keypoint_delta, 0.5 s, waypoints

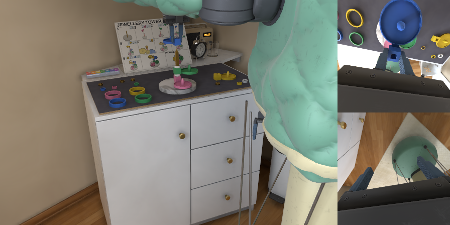R 406 674 1139, -8 98 -16, 90 0 -44, 110. L 25 287 1396, 0 100 0, 94 0 35, 28. Camera 1329, -1 42 91, 100 3 0

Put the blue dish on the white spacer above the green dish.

R500500500 L499512499491500497506499502
